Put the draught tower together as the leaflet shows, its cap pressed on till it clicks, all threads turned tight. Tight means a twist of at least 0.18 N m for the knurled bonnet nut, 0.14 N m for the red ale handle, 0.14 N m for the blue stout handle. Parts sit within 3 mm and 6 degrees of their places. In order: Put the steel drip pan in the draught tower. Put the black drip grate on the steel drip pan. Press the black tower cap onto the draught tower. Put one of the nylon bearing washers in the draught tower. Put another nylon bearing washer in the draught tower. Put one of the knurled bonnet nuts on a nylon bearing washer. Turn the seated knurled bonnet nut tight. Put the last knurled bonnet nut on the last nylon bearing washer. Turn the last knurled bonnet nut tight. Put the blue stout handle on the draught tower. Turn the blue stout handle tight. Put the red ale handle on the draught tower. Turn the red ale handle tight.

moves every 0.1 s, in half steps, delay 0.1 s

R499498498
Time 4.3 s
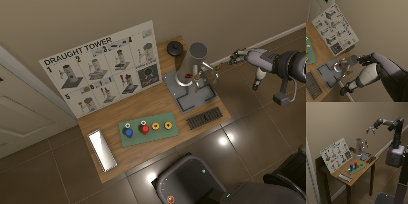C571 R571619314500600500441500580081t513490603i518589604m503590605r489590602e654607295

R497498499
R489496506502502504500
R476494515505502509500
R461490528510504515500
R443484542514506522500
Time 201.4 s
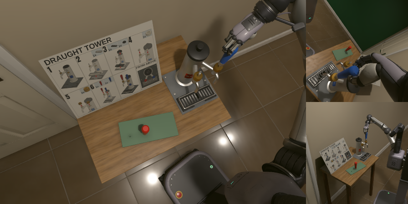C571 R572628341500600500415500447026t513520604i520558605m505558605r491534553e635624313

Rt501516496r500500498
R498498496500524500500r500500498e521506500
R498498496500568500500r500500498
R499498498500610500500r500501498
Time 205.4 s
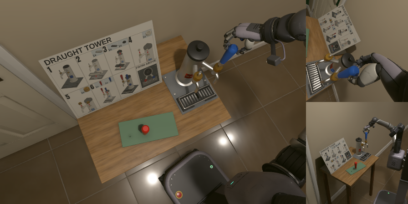C571 R572628341501600499429501571025t511520604i520558605m505558605r491534551e652620305

R498498496502646499500r500501498e433432464
R498498496502648499500
R499498498502648499500e393446469
R498498496504620498500t502508499i499495499m500496499
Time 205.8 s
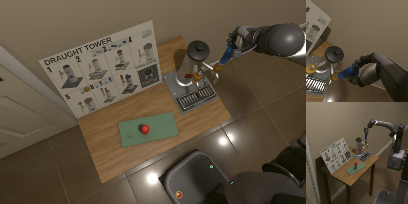C571 R572628341500600499504501600025t511520604i520558605m505558605r491535549e643609300

R498498496504570498500t499500500i499500500m500500501r500499501
R498498496502504499500t500499500i500502500m500502500
R499498498499444498500t501498500i500503500m500503500
R499498498499402498500t501497500i500504500m500504499e576532523
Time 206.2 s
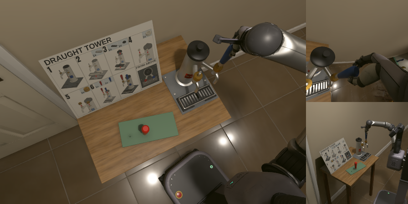C571 R572628341500600500538500593029t510519604i520560605m505560605r491534550e632604297

R499498498500382500500t500497500i500503500
R499498498501376502500t500497500i500503500m500502500r500500501
R499498498501376502500t501498500r500500503
R500498496501376502500r500500504e554562532
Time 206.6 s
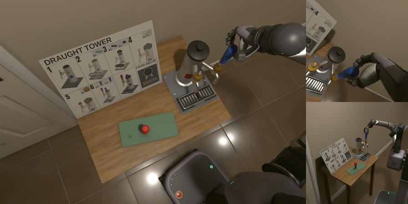C571 R572628341500600499474501597035t511516604i520563605m505563605r491534550e645610300

R498498496502374499500r500500504
R499500498502374499500t501499500
R500498500501374502500
R500498500501374502500e480536534
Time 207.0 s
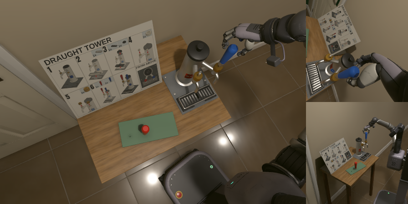C571 R572628340501600500417501556037t512515604i520564605m505564605r491534555e652620305

R500498500501374502500
R498500501500374500500
R497500499500374500500
R496500497501392502500t500505500i500495500m500495500
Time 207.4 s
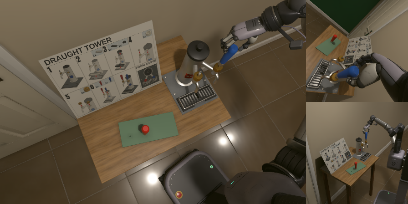C571 R572628341501600500401501488037t512514604i520564605m505564605r491534555e647624311

R498500496501424502500
R498498496501458502500i500495500m500495500
R501498497t501500500i499500500m500499500
Rt500505499i499498499m500499499
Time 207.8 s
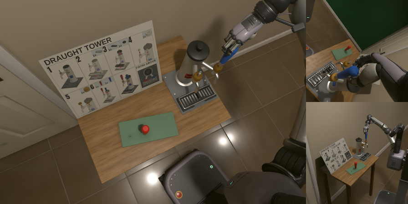C571 R572628341500600500415500448029t513518604i520559605m505559605r491534555e636624313

Rt501511498i499495499m500496498r500500498
Rt501516496i499492498m500493497
Rr500500498
R498498496500508500500t501516496i499492498m500492498r500500498
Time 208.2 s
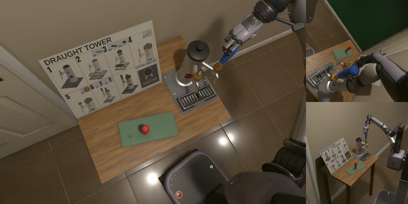C571 R572628341500600500415500447026t513520604i520558605m505558604r491534553e635624313

R498498496500546500500r500500498e541506496
R498498496499592498500r500500498
R499498498500626500500r500500498
R498498496500640500500e583492469
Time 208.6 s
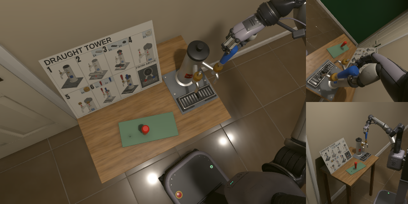C571 R572628341501600500403501475026t512520604i520558605m506558605r491534551e640624312

R498500496501644502500r500501498
R498500496501646502500
R498498496501646502500e512458464
R498498496503646501500t503516496r500501498
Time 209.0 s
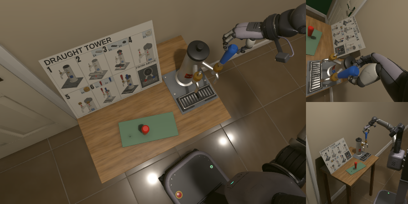C571 R572628341501600499415501553026t512520604i520558605m505558605r491535549e652622307

R499498498502648499500
R499498498502648499500e434432463
R499498498502648499500
R498498496502640499500t503512497i500494499m500494498
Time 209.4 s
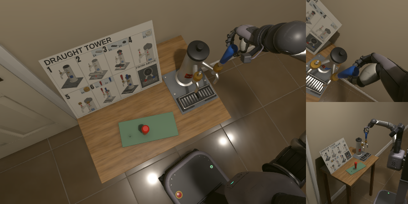C571 R572628341500600499482501598026t512520604i520558605m505558605r491536547e647612301

R498498496504596498500t501504500i500498500m500498500
R498498496502538499500t500499500i500501500m500501500
R499500498502466499500t500498500i499502500m500502500e526514511
R501500497499412498500t500497500i499503500m500503500
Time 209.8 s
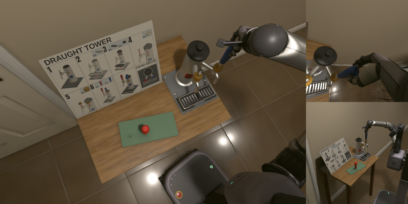C571 R572628341500600500530500595028t512519604i520559605m506560605r491536547e635604296

R501500497500378500500t500497500i500503500m500503500
R501498497500366500500e583564535
R498498496500362500500m500502500r500499504
R499498498500362500500t501499500i500501500r500498505
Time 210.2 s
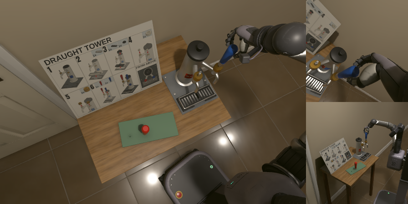C571 R572628340500600499465501594034t512516604i520562605m505563605r491536547e647611300

R497498499501360502500t501499500i500501500r501498506
R500498500501360502500i500501500r500499504e502552538
R500498500501360502500r500500503
R500498500501360502500r500500502
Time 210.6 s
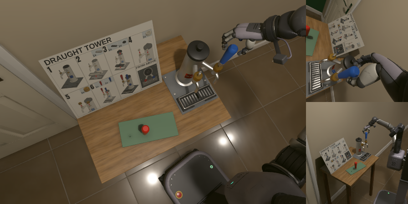C571 R572628340501600499409501541036t513515604i520563605m506564605r492534554e652621306

R497498499501360502500
R496498497501366502500t500504500i500496500m500496500
R496500497501398502500t500505500m500495500
R496500497501438502500i500496500m500495500
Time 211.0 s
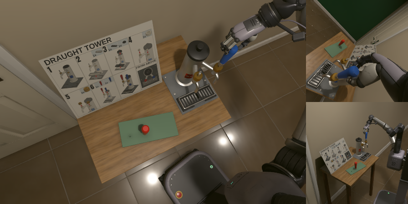C571 R572628341501600500406501465033t513516604i520562605m506562605r492534555e642624312

R499500498501482502500t500499500i500496500m500495500
R499500498500520500500t500503500i500499500m500499500e517508502
R499500498499566498500t500509498i500497499m500497498r500500499
R501498497500606500500t501517496i499495498m499495497r500500497
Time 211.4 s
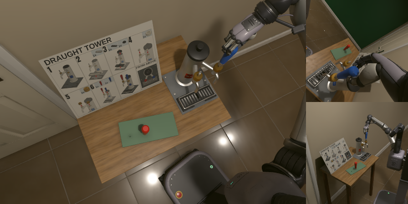C571 R571628340500600500410500456029t513517605i520558605m506558605r492534555e637624313

R501498497500632500500t501517496i499494499m499494498
R500498496501642502500t502516496i499492499m500493498e572486466
R498498496501644502500m500492498r500500498
R496498497501644502500i499491498r500500498
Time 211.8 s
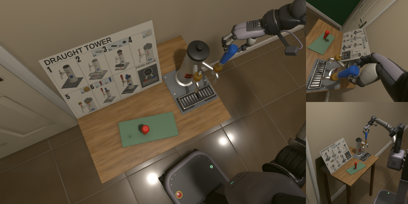C571 R572628341501600499404501526025t512521604i520558605m505559605r492534552e650623309

R496498497503646501500t504515496m500491497r500500498e493448463
R496498497503646501500
R498498496502648499500r500500498
R498498496502648499500e421432463
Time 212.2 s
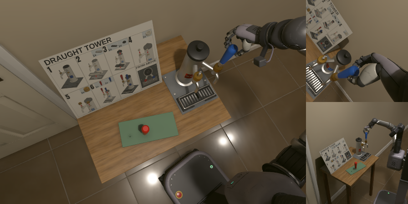C571 R572629341500600499454501589025t512520604i520558605m506558605r492534550e651616303

R498498496502648499500
R498498496502638499500t503512497i499494498m499494498r500501499
R498498496504596498500t501504499i500498499m500498499r500501500
R498498496502540499500t500499500i500501500m500501500r500500501
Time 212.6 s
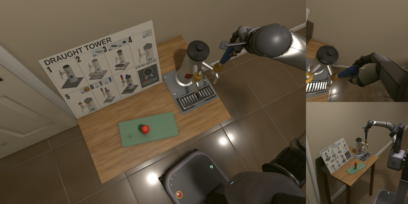C571 R572629341499600499532501595026t512520604i520558605m505558605r492534548e637605297

R499498498502472499500t500498500i500502500m501502500e521510509
R499498498499422498500t500497500i500503500m500503500
R499498498499390498500t500496500i500503500m500503500
R498498496500378500500i500503500m500503500e587552530
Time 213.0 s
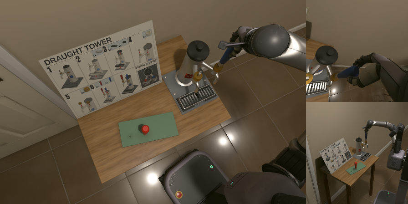C571 R572629341500600500518500598031t512517604i520561605m506561605r492534549e636605297

R498498496500374500500t500498500r500500502
R499498498501374502500i500502500r500500504
R499498498501374502500r500500504
R499498498501376502500t501499500r500500504e528558535
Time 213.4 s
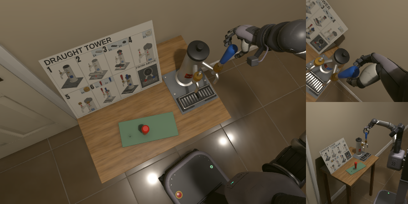C571 R572629340500600499449501586036t512515604i520564605m506564605r492534552e649614302

R499498498501376502500
R500500500500376500500
R500498500501374502500
R499498498501374502500
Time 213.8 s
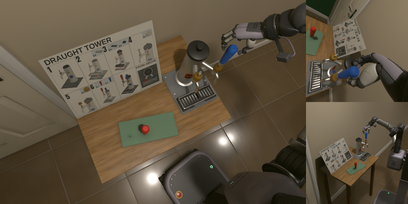C571 R572628340501600499405501533037t513514604i520564605m506564605r492534555e652622307

R497498499501374502500e428514532
R497500499501378502500t500504500i500496500m500496500
R497500499501406502500t500505500m500495500
R498500496501440502500i500495500
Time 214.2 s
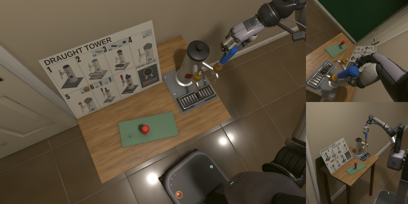C571 R572628341500600500407500464034t513516604i520562605m506562605r492534555e642624312

Rt500504500i500496500m500495500
R500498496t500499500i500501500m499500500
Rt500506499i499498500m500498499
Rt501512498i499495499m500495498r500500498
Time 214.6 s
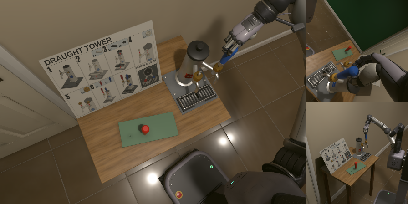C571 R572628340499600500415499447030t513517604i520560605m505559605r492534555e636624313

Rt501517496i499493498m500493497
Rr500500497
R498498496502524499500t501516496i499492499m499491498
R499498498501568497500t500511498i500495500m500494499r500500498
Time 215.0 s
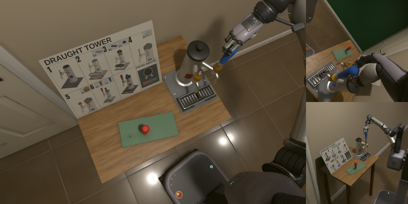C571 R572628341500600500415500448026t513520604i520558605m505558604r492534553e636624313

R499498498500610500500r500500498e586500479
R499500498500636500500r500500498
R499500498501644502500t501512497i499495498r500500498
R499500498501646502500t501514496m499492497r500500498e551476464
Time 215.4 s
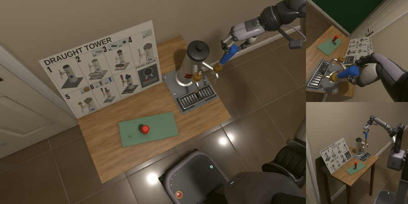C571 R572628340501600500400501504026t512519604i520558606m506558605r492534550e646624310

R499500498501646502500t502516496i499494498r500501498
R499500498501646502500i499493498m499491497
R499498498503646501500r500501499e471440463
R499498498503648501500r500501499
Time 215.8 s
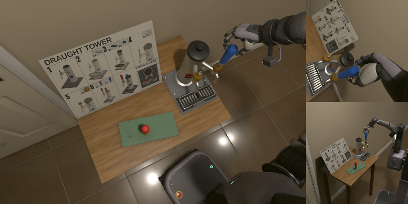C571 R572629340500600499435501576025t512520604i520558605m505558605r492535548e652618304

R499498498502648499500
R499498498502648499500e401438465
R501498497502620499500t501508498i499496499m500495498
R501498497504570498500t499500500i499500500m500499500
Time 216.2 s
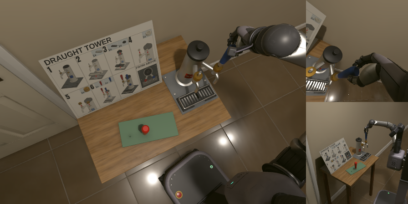C571 R571629341499600499513501599025t512520604i520558605m505558605r492536547e641607298

R501498497502502499500t500498500i500502500m500501500
R501500497499438498500t500498500i500503500m500503500
R501500497500392500500t500497500i501504500m500504500e580544527
R501498497500370500500t500497500
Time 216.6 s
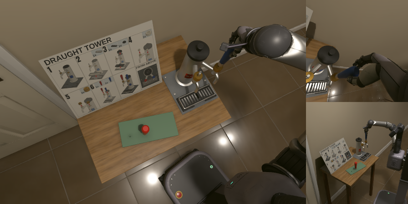C571 R572629341500600499513501599030t512518604i520560605m505561605r492536547e637605297

R499498498501362502500i500502500m500503500r500499503
R499498498501360502500i500501500r500498505
R498498496501360502500i499501500r500498505e537566539
R499496498503360501500r500499505
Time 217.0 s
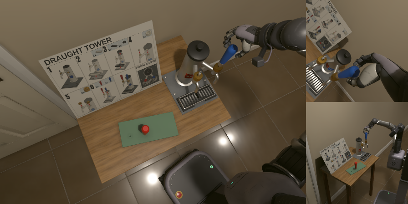C571 R572629340500600499439501579036t512515604i520563605m505564605r492534551e650615302

R500498500503360501500i500501500
R498498501501360502500
R498500501501360502500m501500500r500500501e440522537
R497500499501360502500
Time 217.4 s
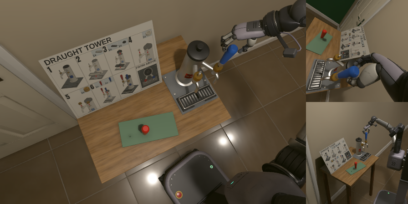C571 R572628340501600500401501512037t512515604i520564605m505564605r492533555e650623308

R497500499501380502500t501505500i500496500m500495500
R498500496501416502500m500495500
R498498496500462500500i500496500m500495500
R500498496500500500500t500499500i500496500m500495500
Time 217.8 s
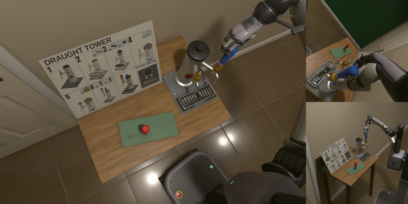C571 R572629341500600500413500451030t513518604i520560605m505560605r492533555e638624313

R500498496500544500500t500499500i500498500m500499500
R499498498502588499500t500506499m500498499e571502484
R501498497500620500500t501515497i499496499m500496498r500500498
R501498497500638500500t501518496i499494498m500493497
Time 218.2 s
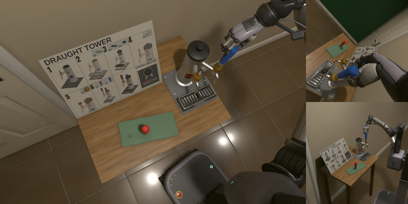C571 R572629341501600500403501477028t512518604i520558605m505558605r492533555e641624312

R498498496501644502500t502515496i499493498m500492497r500500497e560480463
R498498496501646502500t503515496i499491498m499490497
R496498497501646502500r500500498
R496498497501646502500r500500498e482442462
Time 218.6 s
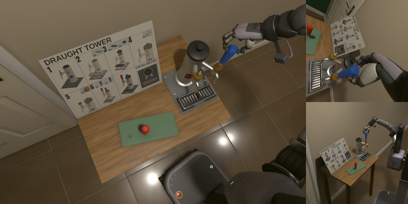C571 R572629341501600499416501555025t512520604i520558605m505558605r492533552e652621306

R498498496503646501500m500491497r500500498
R498498496503646501500
R498498496502648499500r500500498e409434463
R498498496502648499500
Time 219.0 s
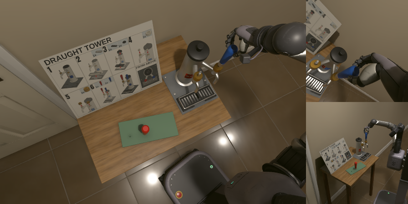C571 R572629341500600499483501599025t512520604i520558605m505558605r492533550e647611300

R496498497502620499500t501508498i499496499m500496498r500500499
R498496496502570499500t499500500i499500500m499500500r500500501
R498496496502504499500t500499500i500502500m500501500
R499498498499444498500t501497500i500503500m500502500e544518515
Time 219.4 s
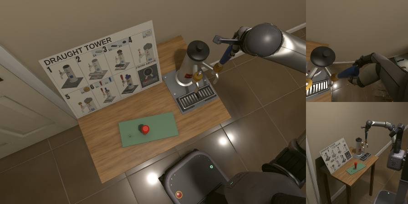C571 R572629341499600500542500591027t511519604i520558605m505559605r492533549e632603295

R500498496499402498500t501497500i501504500m500504500
R501498497500382500500i500503500
R499498498500376500500e583558532
R499498498503376501500t501499500i500501500m500502500r500500503
